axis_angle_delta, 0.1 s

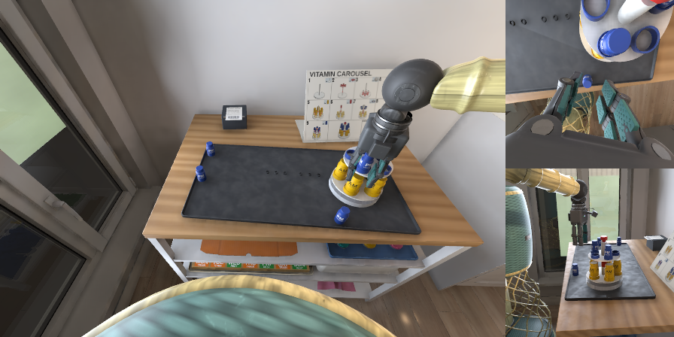R 552 -149 988, 1 -1 -100, -18 -98 1, 38. Camera 128 23 1371, 67 20 -71, 29 -96 0

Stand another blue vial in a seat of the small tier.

position: -1.7 0.2 -4.5; rotation: 0.07 0.02 1.00 7.5
